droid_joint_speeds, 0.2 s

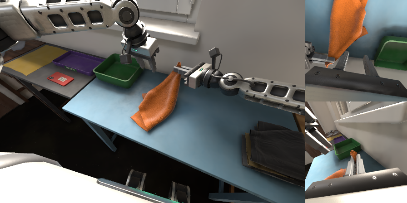R joints 76 38 -99 97 -47 -5 -55, 543 19 932, 51 83 -22, 85 -53 1, 5. L joints 97 43 -92 106 84 -75 46, 491 133 957, 30 -16 -94, 32 95 -6, 44. Torso joints 365. Base. Head 14 52. Camera 113 18 1232, 60 15 -78, 25 -97 0

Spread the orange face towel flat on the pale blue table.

[-0.03, 0.00, 0.02, -0.01, -0.02, 0.01, -0.01, 1.00, -0.08, 0.11, -0.13, -0.09, 0.10, -0.04, 0.05, 0.60, 0.007, 0.000, 0.000, 0.00, 0.00, 0.00]
